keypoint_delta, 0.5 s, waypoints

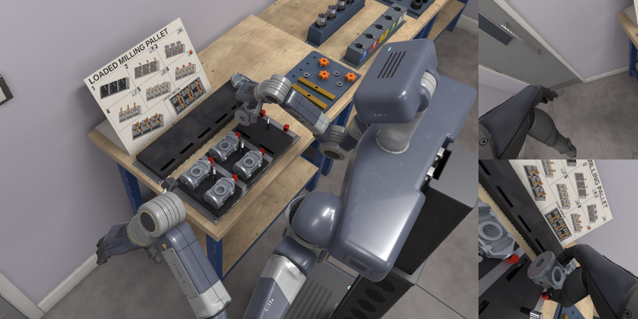R 72 1104 1020, 18 94 29, -84 0 54, 48, tips 15 16 124, 23 79 126, 7 79 125, -10 43 56, -22 42 51. L -212 944 413, 7 99 -13, 97 -10 -24, 96, tips 15 12 123, 21 -106 124, 4 -106 125, -13 -107 122, -28 -104 102. Base. Camera 1215, 3 81 59, 100 -3 0

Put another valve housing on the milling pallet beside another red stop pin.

R503531492491500497523500492t504542485i498476495m498478494r500500500l501500500 L500500500 B500500500
